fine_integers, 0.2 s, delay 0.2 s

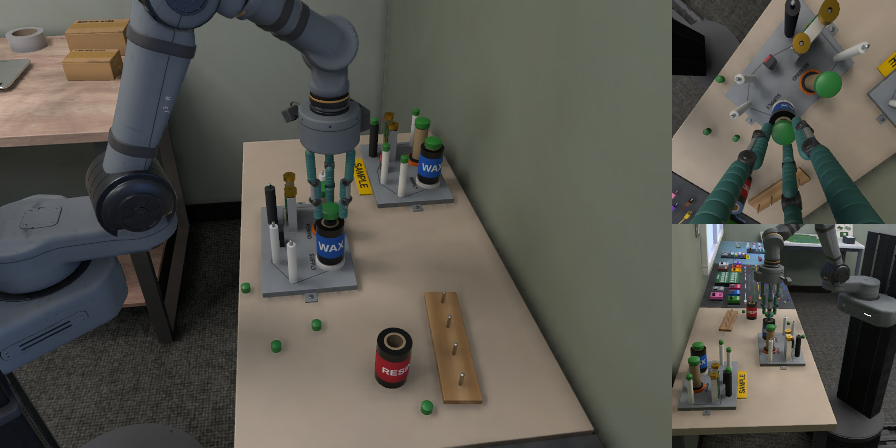R 514 -143 147, 0 0 -100, 63 78 0, 36. Base. Camera 11 -723 718, 52 58 -62, 75 -66 0
51408,-14259,14721,10484,29574,-8,3619,0,0,0

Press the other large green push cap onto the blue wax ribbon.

51349,-14330,13694,10486,29576,-9,2613,-19,13,1
